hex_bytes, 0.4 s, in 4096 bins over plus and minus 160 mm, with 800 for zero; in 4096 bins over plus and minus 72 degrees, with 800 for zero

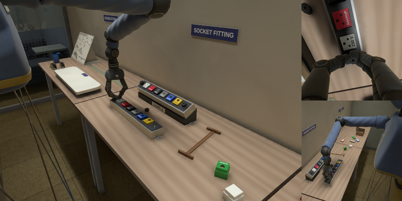R -225 545 1226, 0 100 0, -96 0 -28, 6, tips 0 -17 175, 15 2 172, -15 23 179. Base. Camera 1396, -2 43 90, 100 4 0

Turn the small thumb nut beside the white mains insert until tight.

80C8017FE801804B54FEF80080080080084882B8007DC7EC800800800
